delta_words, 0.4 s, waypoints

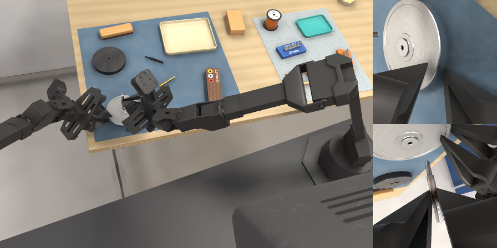R -103 850 562, -71 47 53, -62 -6 -78, 6. L -160 922 557, 50 75 42, -58 66 -48, 17. Camera 940, 6 86 51, 100 -7 0

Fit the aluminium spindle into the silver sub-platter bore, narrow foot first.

R left 1 down 11 tipaway 1 ccw 1 tipright 1 close 5 L right 0 cw 1 close 1
